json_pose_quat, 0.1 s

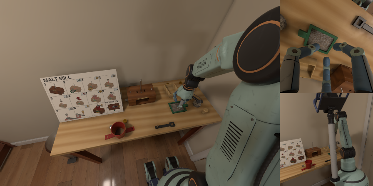R 376 -133 891, 0 1 -100, 6 100 1, 38, tips 0 -27 147, 23 14 146, -23 14 146. Base. Camera 51 196 1457, 62 -12 -77, -19 -98 0
{"arm": {"position": [0.376, -0.133, 0.891], "rotation": [0.000, -0.030, -1.000, -0.005], "gripper": 0.038, "thumb": [0.000, -0.027, 0.147], "index": [0.023, 0.014, 0.146], "middle": [-0.023, 0.014, 0.146]}, "base": [0.000, 0.000, 0.000]}

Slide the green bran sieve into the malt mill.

{"arm": {"position": [0.389, -0.193, 0.880], "rotation": [-0.003, -0.008, -1.000, 0.000], "gripper": 0.039, "index": [0.023, 0.014, 0.147], "middle": [-0.024, 0.014, 0.146]}}
